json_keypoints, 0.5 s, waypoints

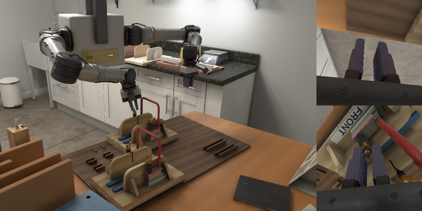R 341 51 173, 5 24 -97, 47 85 23, 12. L 378 374 251, 0 0 -100, 9 -100 0, 18. Base. Camera 1475 -659 698, -74 56 -36, 60 80 3
{"right": {"points": [335.6, 22.0, 289.5, 334.0, 37.2, 169.4, 349.0, 64.5, 176.9]}, "left": {"points": [378.1, 373.6, 370.7, 379.8, 355.4, 250.6, 376.4, 393.0, 250.8]}, "base": [0.0, 0.0, 0.000]}

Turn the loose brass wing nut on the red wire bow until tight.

{"right": {"points": [335.7, 22.4, 280.0, 334.1, 37.1, 159.8, 348.1, 64.9, 167.3]}, "left": {"points": [377.7, 374.0, 370.5, 379.4, 355.8, 250.5, 376.0, 393.4, 250.6]}, "base": [0.1, 0.0, 0.000]}
